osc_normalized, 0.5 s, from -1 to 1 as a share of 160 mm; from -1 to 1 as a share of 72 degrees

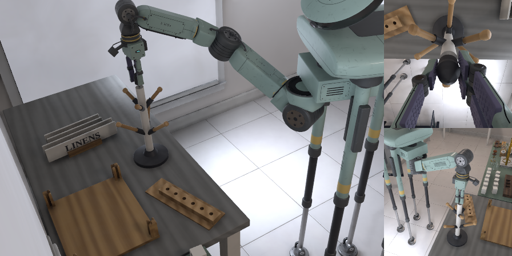R 782 -169 368, 0 0 -100, 40 -92 0, 29. Base. Camera 683 1168 1101, -5 -81 -59, -99 11 -7

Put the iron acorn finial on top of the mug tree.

[0.003, -0.003, -0.066, 0.000, 0.000, 0.000, 1.00, 0.000, 0.000, 0.000]
